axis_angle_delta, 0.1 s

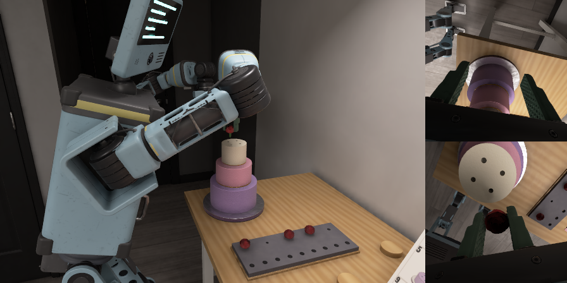R 407 6 1192, 0 0 -100, 72 -69 0, 29. L 403 286 1156, 0 -16 -99, 100 0 0, 70. Base. Camera 72 -913 1478, 27 91 -33, 96 -29 -1

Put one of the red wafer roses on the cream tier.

right position: 2.9 3.7 0.8; rotation: 0.91 -0.06 0.41 0.1; gripper: 2.7
left position: 0.0 0.0 -0.1; rotation: -0.40 0.91 0.10 0.1
base: 0.0 0.0 0.0
